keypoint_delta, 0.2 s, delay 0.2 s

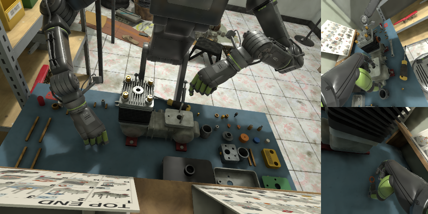R -112 656 397, 0 100 -1, 76 -1 -65, 18, tips 17 24 106, 17 70 107, 6 43 74, -10 40 66, -21 39 60. L 233 480 519, 0 100 0, 95 0 30, 39, tips 15 -10 124, 15 -84 125, 7 -43 74, -10 -40 66, -21 -39 60. Base. Camera 662, 13 74 66, 98 -18 0

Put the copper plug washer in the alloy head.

R500512501505501495498500501t500502500i500498500m500500500r500500500l500500500 L500500500t500501501i500500500m500500499r500500499l500500500 B500500500
